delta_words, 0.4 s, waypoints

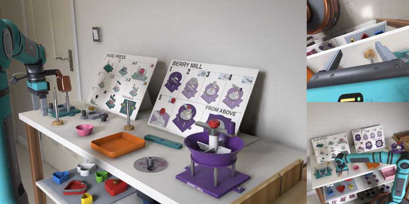R -469 356 1249, 0 100 1, -60 -1 80, 94. Camera 444, -1 26 97, 100 2 0

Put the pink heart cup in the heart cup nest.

R right 162 down 17 near 58 ccw 11
